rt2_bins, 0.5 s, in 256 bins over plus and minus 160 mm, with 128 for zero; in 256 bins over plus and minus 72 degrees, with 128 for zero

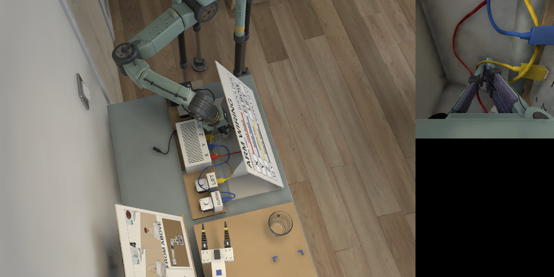R 651 198 32, -16 32 -93, 37 -86 -36, 3. Base. Camera 1357 335 1504, -40 -12 -91, -23 97 -2

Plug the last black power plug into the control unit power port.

0 128 128 128 128 128 128 240 128 128 128
